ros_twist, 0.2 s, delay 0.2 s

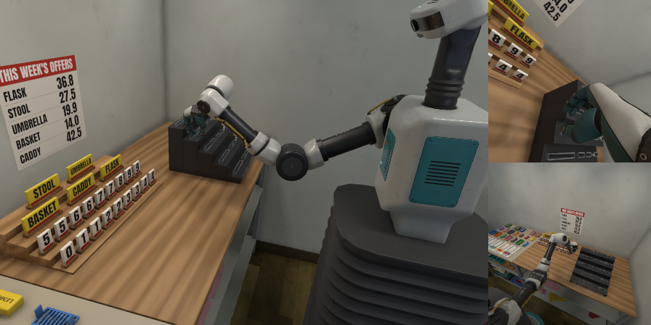R 657 -239 206, -3 -27 -96, 95 -31 6, 19, tips 15 30 124, 24 63 125, 6 64 125, -10 41 66, -21 39 60. Base. Camera 288 735 619, 17 -88 -44, -97 -23 9

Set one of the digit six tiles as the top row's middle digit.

twist: {linear: {x: 0.000, y: 0.000, z: 0.000}, angular: {x: 0.00, y: 0.00, z: 0.00}}
gripper: {position: 0.018}
thumb: {thumb_x: 0.000, thumb_y: 0.000, thumb_z: 0.000}
index: {index_x: 0.000, index_y: 0.000, index_z: 0.000}
middle: {middle_x: 0.000, middle_y: 0.000, middle_z: 0.000}
ring: {ring_x: 0.000, ring_y: 0.000, ring_z: 0.000}
little: {little_x: 0.000, little_y: 0.000, little_z: 0.000}
cmd_vel: {linear: {x: 0.194, y: 0.174}, angular: {z: 0.40}}
